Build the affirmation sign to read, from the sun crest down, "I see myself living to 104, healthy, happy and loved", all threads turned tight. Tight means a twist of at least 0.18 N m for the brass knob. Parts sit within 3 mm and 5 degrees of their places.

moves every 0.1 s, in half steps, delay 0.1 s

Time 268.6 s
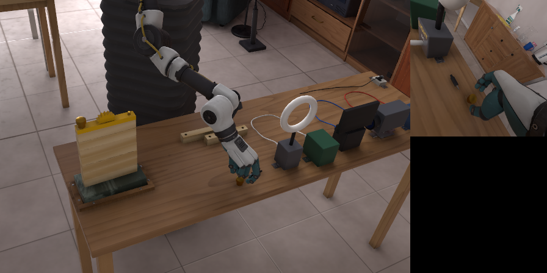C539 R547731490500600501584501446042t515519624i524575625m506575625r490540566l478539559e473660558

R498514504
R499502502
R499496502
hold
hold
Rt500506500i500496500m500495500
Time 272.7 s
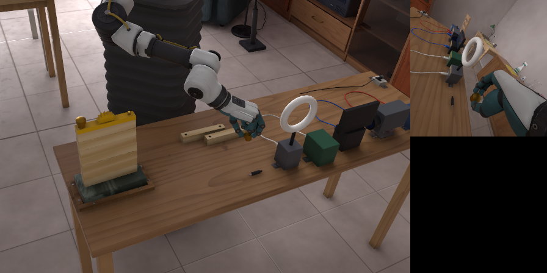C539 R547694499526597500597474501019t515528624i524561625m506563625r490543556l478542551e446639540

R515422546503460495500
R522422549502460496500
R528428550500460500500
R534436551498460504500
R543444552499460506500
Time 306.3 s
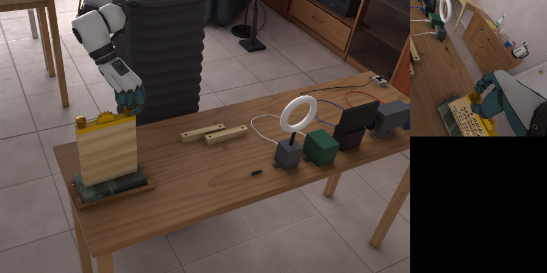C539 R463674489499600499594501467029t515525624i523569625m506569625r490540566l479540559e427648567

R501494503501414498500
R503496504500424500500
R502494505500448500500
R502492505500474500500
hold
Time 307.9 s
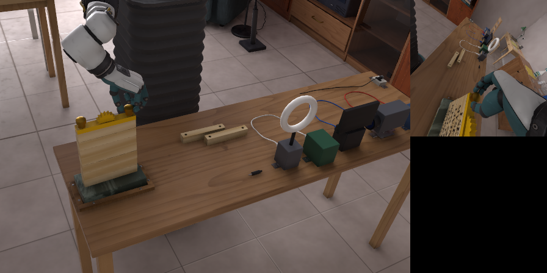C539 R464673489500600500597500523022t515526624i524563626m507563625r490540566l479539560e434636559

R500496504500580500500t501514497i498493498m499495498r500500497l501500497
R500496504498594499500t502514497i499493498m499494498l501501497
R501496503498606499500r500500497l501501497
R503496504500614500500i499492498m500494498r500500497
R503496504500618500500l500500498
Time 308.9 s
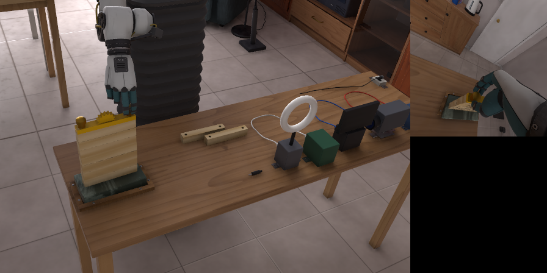C539 R463673489501600500501500400019t515530624i524563625m506563625r490541558l479541553e446661582

R501496503501618503500r500501498l500501498
R501496503501618503500t502510497i498493498m500495498
R501496503499616502500t502509497i499494498m500496498
R501496503499612502500r499501499
R500496504499602502500t502512497i499493498m500495498
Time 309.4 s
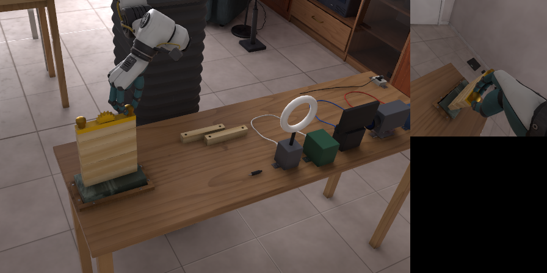C539 R464674489501600500422501438019t515529624i524563625m506563625r490542556l478542551e460652577

R500494504499568502500t502513497
Rr500501500
Rt502509498i499495498m500497499
hold
hold
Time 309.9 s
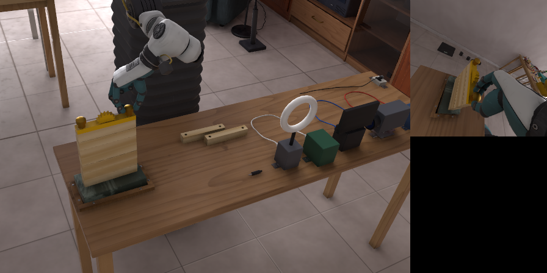C539 R464673489500600500402500483019t515529624i524563625m506563625r490543556l478542551e465640569

Rt501505499i499497499m500498499
R501496503500498500500t500501500i500499500m500499500
R501496503500494500500t500498500i500502500m500502500
R501496503500484500500t500496500i500504500m500504500
R501496503500452500500
R501498503500418500500
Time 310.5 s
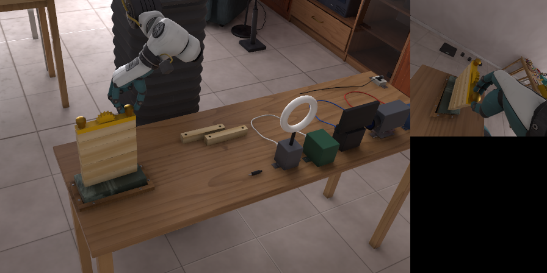C539 R463673489500600500403500478024t515526624i524565625m506565625r490543556l478542551e465642570

R500498504500394500500t500500499i500502500m500502500r500500503l500499501
R500496504500384500500t500501500r500500504l501498505
R500496504500380500500r500499504l500498504
R501496503500380500500r500498506l501498504
R501496503498380499500r500497504l500499505
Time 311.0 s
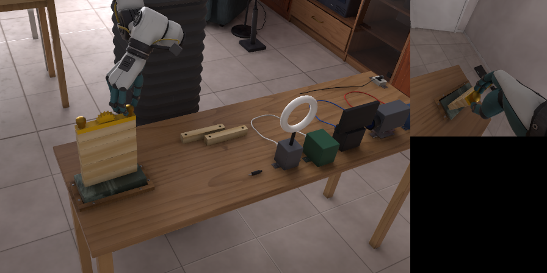C539 R463674489500600501454501411028t515525624i524568625m506568625r490543560l478540554e454658581

R502496501498380499500t500499500r500498503
R501496503500378500500r500500502
R501496503501380498500r500500502
R503496504501382498500
R501494503501382498500l501500500
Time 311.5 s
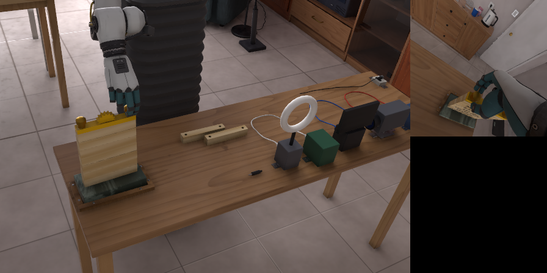C539 R463674489499600500561500421029t515524624i524569625m506568625r490540565l478539559e429658575

R501494503501382498500
R502494501501386498500
R501494503501400498500
R503494504501416498500
R500496504500426500500
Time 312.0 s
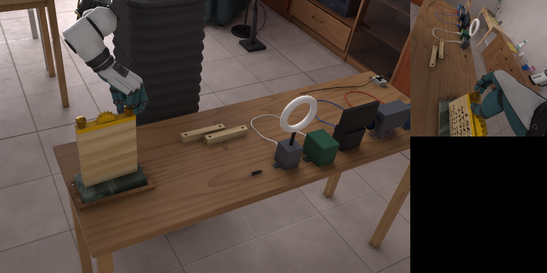C539 R463674489500600500600500495029t515524624i524569625m506568625r490540566l479539559e429644563

R502496505500444500500
R502494505500470500500
hold
hold
hold
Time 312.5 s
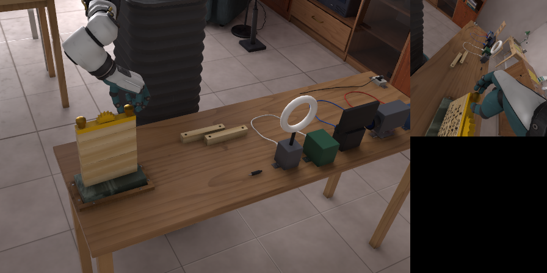C539 R464674489500600500594500534029t515524624i524569625m506568625r490540566l479539559e437630556

hold
hold
Rt500504500i499496500m500496500
R500496504500502500500
Rt500504500i500496500m500496500
R500496504500504500500t500499500i500496500m500496500
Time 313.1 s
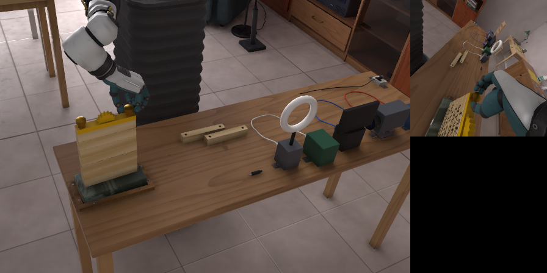C539 R464673489500600500594500533024t515527624i524566625m506566625r490540566l479539559e437631556

R500496504500506500500i500496500m500498500
R500496504500514500500i500498500m500501500
R499498502499536502500t501506499m500498499
R499498502499560502500t501512497i499496498m500495498r500500497l500500498
R500498504500580500500l501500497
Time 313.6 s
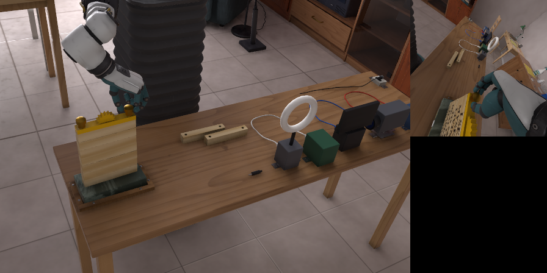C539 R464673489500600500598500522022t515527624i524563626m507565625r490540566l479539559e434635558

R500496504500594500500t501511497i499494498m499495498r500500497
R500496504500602500500t502511497m499494498r500500497l501501497
R503496504498606499500t502512497i499493498r500500497
R503496504498606499500l500500498
R503496504500606500500r500500497l500500498
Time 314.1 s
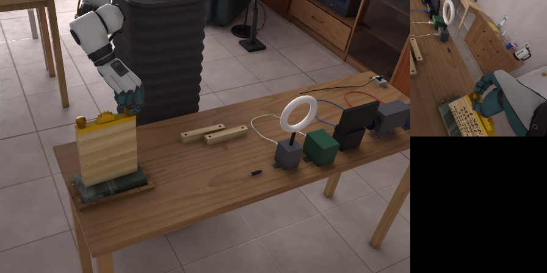C539 R463674489500600500578500437019t514530623i524564625m506564625r490540561l479540555e427657575

R501496503500606500500l500500498
R501496503500608500500
R501496503499606502500m500493497r500501498l500501498
R501496503501608503500
R501496503501606503500
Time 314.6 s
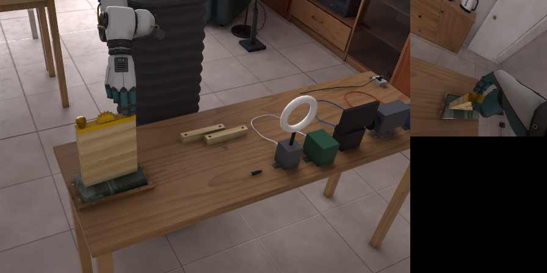C539 R463674489501600500507500400019t514530624i524564625m506564625r490540558l479540553e442662582

R501496503499608502500m500494498r499501499l500501499
R501496503499608502500
R501496503499608502500t501507499i499495499m500496499r500502499
R501496503500606500500t502508498
R501496503500604500500
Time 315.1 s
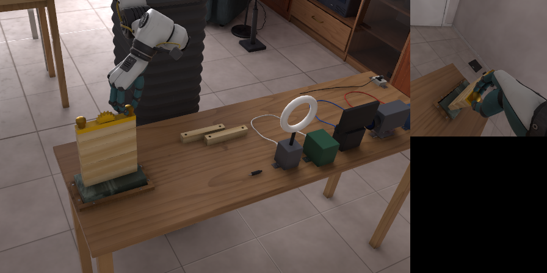C539 R464674489500600500425500434019t514529624i524563625m506563625r490542556l478541551e460653578

R498496504500584500500t502510498m500495498
R498496504499548502500t502512497i498494498m500494498
Rt502510497m500495498
Rt502508498i499496499m500496499
R500496504
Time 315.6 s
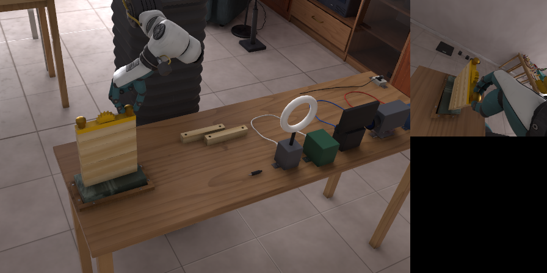C539 R464674489500600500401500485019t515529624i523563625m507563625r490543556l478541551e465640569

Rt501507499i500497499m500497499
Rt500503499i500499499m500499499
R501496503500498500500t500499500i500501500m500501500
R501496503500494500500t500497500i499503500m500503500
R501496503500486500500t500497500i499503500m500503500
R501496503500458500500m500503500
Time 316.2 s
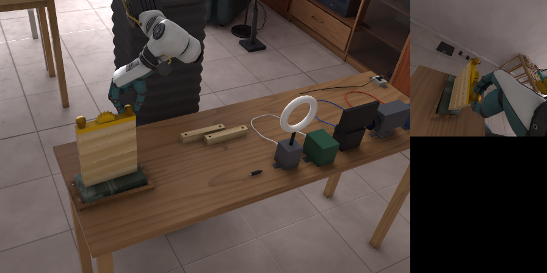C539 R463674489500600500401500484023t515527624i524565625m507564625r490543556l478541551e465640569

R501498503500424500500i500502500m500503500r500499502l500499501
R500498504500402500500r500499504l500499503
R500496504500394500500i501502500
R500494504500392500500r500499506l501499506
R501496503500392500500l500500504
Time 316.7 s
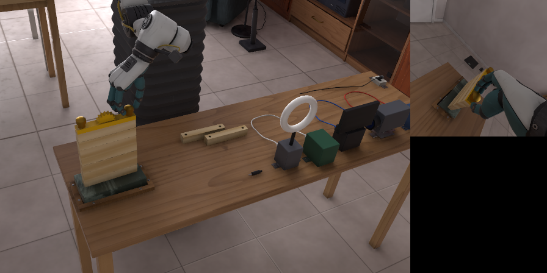C539 R463674489500600501430501429028t515525624i523568625m507568625r490542559l478540553e459654578

R501496503498392499500r499500504l500500503
R502496501498394499500r499500502l500500502
R501496503500392500500r500500502
R501496503500392500500
R501496503500394500500
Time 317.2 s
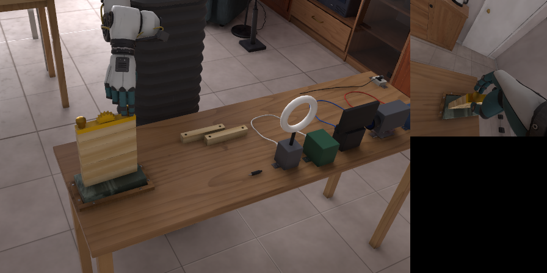C539 R463674489500600500515500401029t515525624i524569625m507568625r490541565l478540558e441662581

R501496503501392498500r500499501l501499501
R501496503501392498500
R501496503501392498500
R501496503501394498500
R501494503501396498500
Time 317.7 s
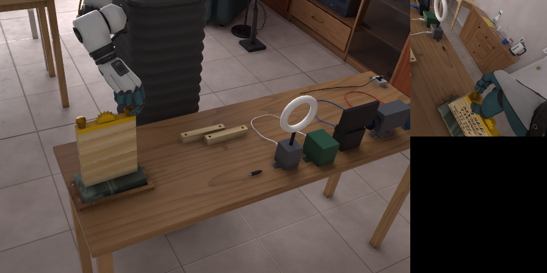C539 R463674489499600500588501453029t515525624i524569625m507568625r490540566l479539560e426653571

R501494503501408498500
R501494503500422500500
R501496503500434500500
R502494505500452500500
hold
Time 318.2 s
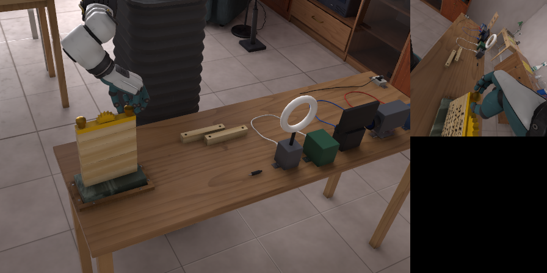C539 R463674489500600500597500526029t515525624i524569625m507568625r490540566l479539560e435634557

hold
hold
hold
hold
R500498504
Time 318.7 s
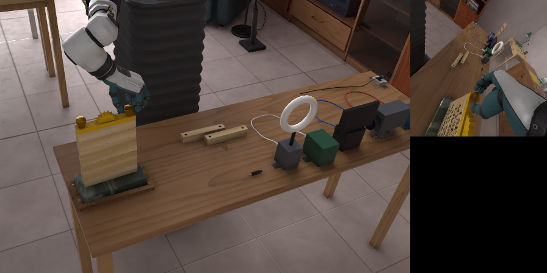C539 R464674489500600500593500536029t515525624i524569625m507568625r490540566l479539560e438629555

R498496504
R498496504
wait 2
Rt500504500i500496500m500495500
hold
R503496504500502500500t500504500m500495500
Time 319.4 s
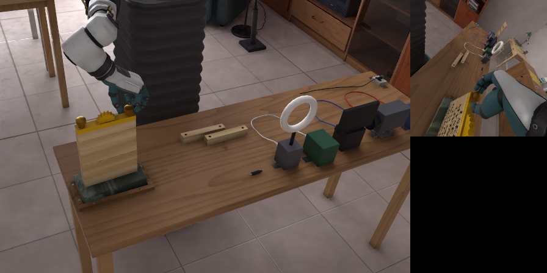C539 R463674489500600500593500535028t515525624i524568625m507568625r490540566l479539560e438629555

R502496505500504500500t500503500i500496500m500501500
R500496504500506500500t500499500i500496500
R500496504500512500500i500496500
R501496503499534502500t500503499i499500499m499497499
R500498504499558502500t501508499i499498499m499494499r500500497l500501498
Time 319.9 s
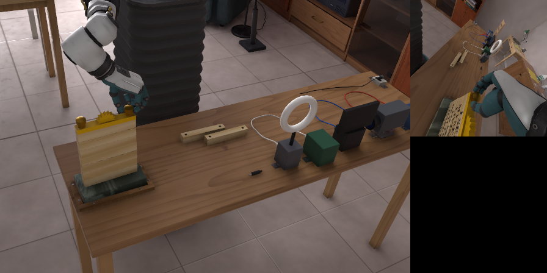C539 R463674489500600500595500531023t515527624i524564626m507567625r490540566l479539560e437631556

R500498504498574499500l501500497
R500496504498590499500t501508498i499496499r500500497
R500498504500600500500t501508498i499495499m500495498r500500497l501500497
R503498504500608500500t501509497i499494498m500494497r500500497
R503496504500608500500t501510497i499493498m500493497r500500497l500500498
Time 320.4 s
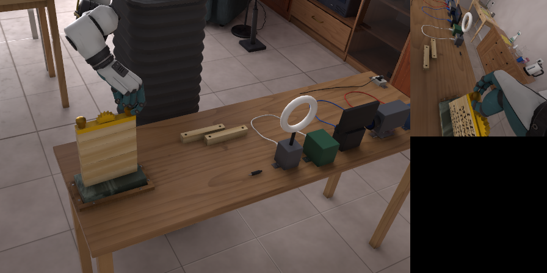C539 R463674489499600500594501467019t515530624i524565625m506565626r490540563l479539556e426650568

R503496504498610499500t501511497i499492498r500500497l500500498
R501496503498610499500t502512497l500500498
R501496503500610500500r500501497l500501498
R501496503500610500500i498494498l500501498
R501496503499608502500
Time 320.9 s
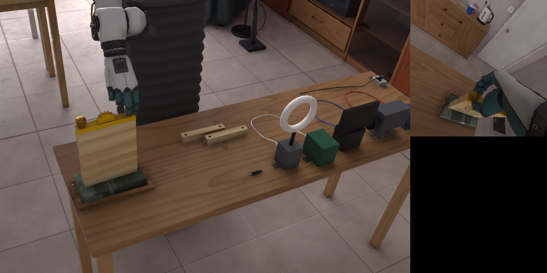C539 R463674489501600500529500404019t515530624i524564625m506564625r491540558l479540553e437662580

R501496503501608503500
R499496502501608503500t501511497r499501499l500501499
R499496502501608503500t501508498i500495499m500496499
R499496502499608502500r499502499
R499496502499608502500t501508498l500501500
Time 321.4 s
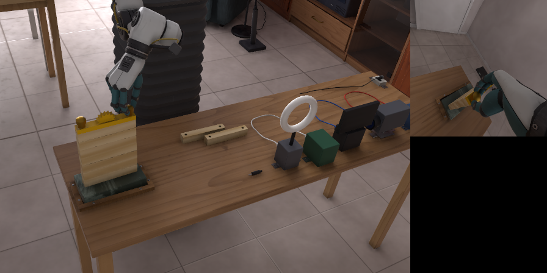C539 R464674489501600501440501420019t515530624i524564625m506564625r490541556l478541551e457656580

R499496502499604502500i499496499
R498496504499592502500
R498496504499558502500
R497496505500524500500t503510497m500495498
Rt503512497i499495499
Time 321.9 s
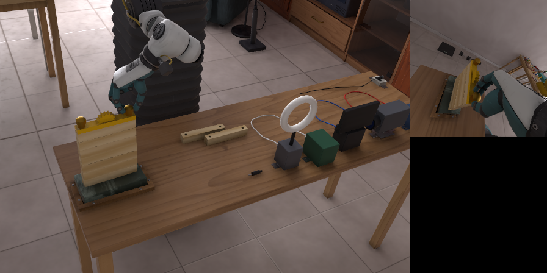C539 R464674489499600500401499485019t514529624i524563625m506564625r490542556l478542551e465639569

Rt503514496m500494497
Rt502513497m500495498
Rt501506498i499498499m500498499
R501496503500496500500t500499500i500501500m500501500
R501496503500494500500t500498500i500503500m500503500
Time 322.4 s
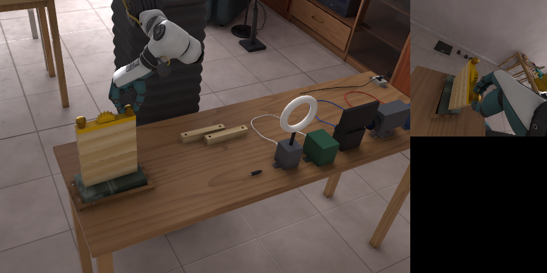C539 R464674489500600500401500488020t515528624i524563625m506563625r490542556l478542551e465639568

R501496503498490499500t500497500i500504500m500504500
R501498503498468499500
R501498503500434500500
R501498503500408500500i500501500m500502500r500499502l500499502
R500496504500396500500i500501500r500499504l500499503
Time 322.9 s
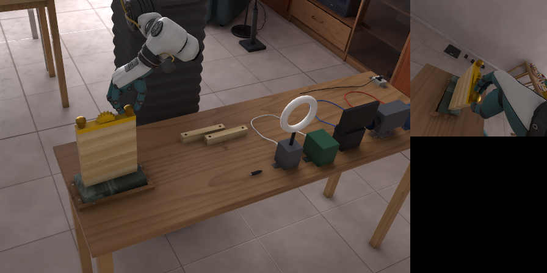C539 R463674489500600500406500465027t515525624i524568625m506567625r490542556l478542551e464645572

R500496504500390500500r501497505l501498505
R501496503500390500500r500499506l501499503
R501496503500390500500
R501496503498390499500r500501503l500500502
R503496504498390499500r500500502
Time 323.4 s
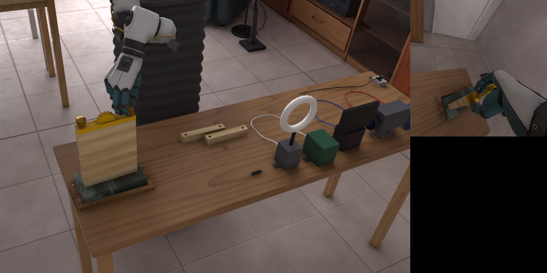C539 R463674489500600501472501404028t515525624i524568625m506569625r490540563l478540556e451660582

R503496504500390500500r500500502
R501496503500390500500l500500502
R501496503501388498500
R501496503501388498500
R498496504501390498500l501499501
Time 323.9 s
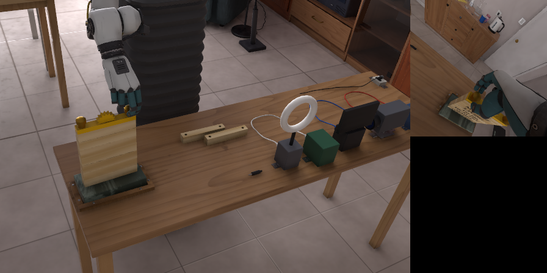C539 R464674489499600500562500421029t515525624i524568625m506569625r490540566l478540559e430659577

R498496504501392498500
R499496502501394498500
R501494503501402498500
R503494504501422498500
R502494505500438500500
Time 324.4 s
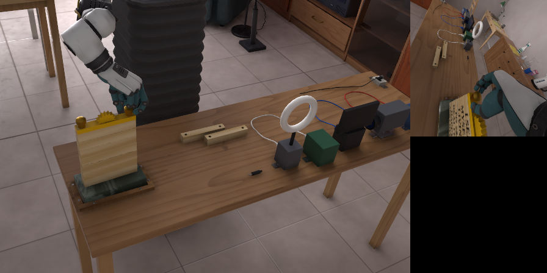C539 R463674489500600500600500501029t515525624i524568625m506569625r490540566l479539560e430642562

R500496504499446502500
R498494504499456502500
R500494504500476500500
hold
hold
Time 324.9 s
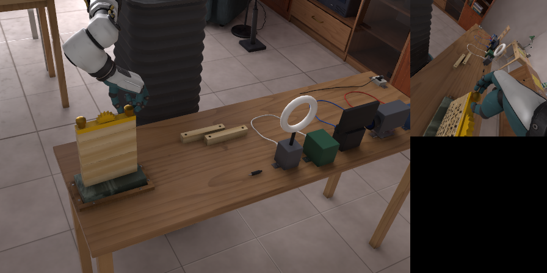C539 R463674489500600500591500542029t515525624i524568625m506569625r490540566l479539560e439626554

hold
R502496505t500504500i500496500m500496500
hold
Ri500495500m500496500
R502496505500502500500t500503500i500495500m500495500
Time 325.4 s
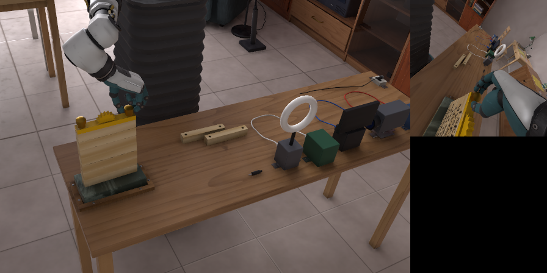C539 R463674489500600500591500541023t515528624i524565625m507566625r490540566l479539560e439626554

Rt500499500i500495500m500501500
Rt501507499i499497499m500498499
R500498504500502500500t502522493i498491497m499491496r500500498l500500498
R500498504500504500500t504535486i497485494m499484493r500500497
R502496505500506500500t503527490i498487496m499488495l501500497
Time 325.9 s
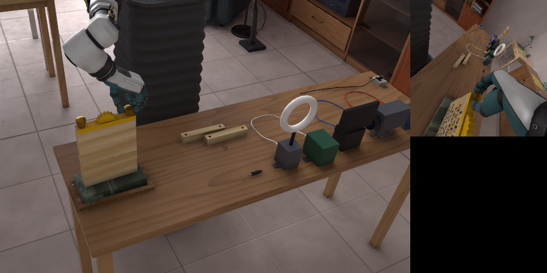C539 R463674489500600500592500539018t515530624i524562625m506564625r490540564l479539558e439627555

R503496504499512502500t503527490i498486495m500486495r500500497
R503496504499528502500r500500497l501501497
R503496504500544500500
R500496504498552499500t505531487i497485495m498485494r500500497l500500498
R503496504498554499500t506533485i497485494m498483492l500500498
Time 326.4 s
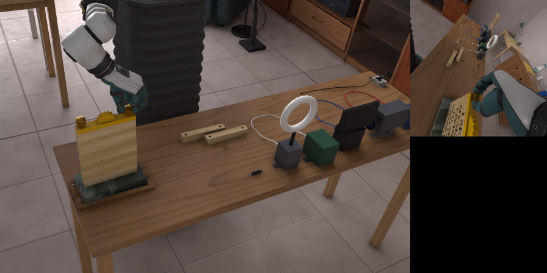C539 R463674489500600500599500514017t513530624i524561625m507564625r490540560l479540555e432639560

R503496504500556500500t507534485i497484494r500501497l500500498
R503496504500556500500l500501498
R503496504500556500500r500501498
R501496503500558500500
R501496503500558500500r500501499l500501499
